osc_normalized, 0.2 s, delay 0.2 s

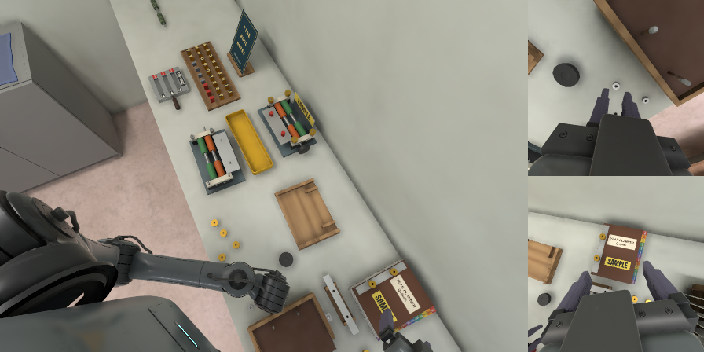R 330 -300 202, 57 0 -82, 0 -100 0, 94. L 184 -2 64, 0 0 -100, -97 -23 0, 26. Base. Head 42 69. Camera 202 37 902, 27 24 -93, 66 -75 0

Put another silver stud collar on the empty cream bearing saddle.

[0.000, 0.000, 0.000, 0.000, 0.000, 0.000, -1.00, 0.000, 0.000, 0.000, 0.000, 0.000, 0.000, 0.44, 0.000, 0.000, 0.000, 0.000, 0.000]
